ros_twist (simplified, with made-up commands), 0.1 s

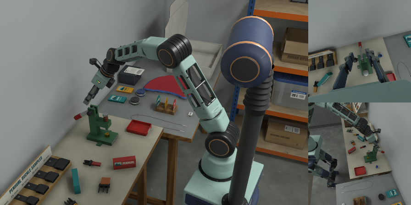R 687 -68 233, 52 9 -85, 16 -99 0, 46. Base. Camera -209 946 1121, 40 -72 -57, -87 -49 1

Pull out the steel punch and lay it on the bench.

twist: {linear: {x: -0.151, y: -0.017, z: -0.047}, angular: {x: 0.06, y: -0.39, z: 0.00}}
gripper: {position: 0.046}
cmd_vel: {linear: {x: 0.000, y: 0.000}, angular: {z: 0.00}}
